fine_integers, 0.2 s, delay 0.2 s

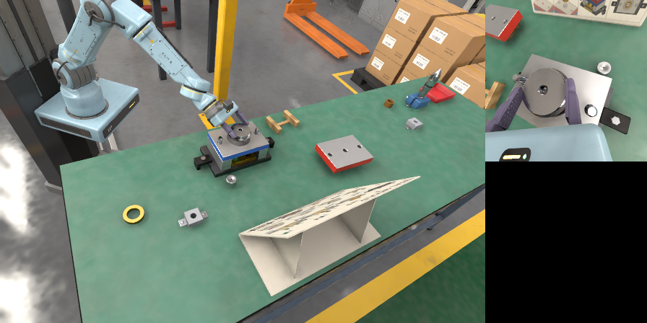R 729 -112 132, 80 -24 -54, -29 -96 -1, 69. Camera 855 -786 765, -8 66 -74, 96 26 13
72906,-11164,13228,26206,-3906,14253,6885

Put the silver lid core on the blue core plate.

72702,-11253,12462,26204,-3978,14357,5700
